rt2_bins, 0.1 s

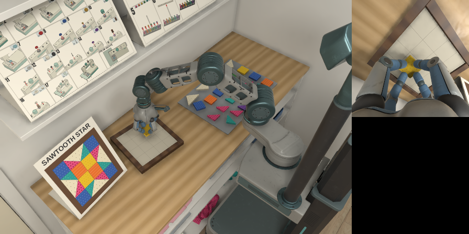R 611 237 69, 0 0 -100, 14 99 0, 29, tips 0 -25 158, 24 0 158, 0 24 158, -24 0 158. Base. Camera -102 852 1229, 43 -49 -76, -76 -65 -1

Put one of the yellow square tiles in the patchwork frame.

0 129 128 124 128 128 128 232 128 128 128 128 128 128 128 128 128 128 128 128 128 128 128
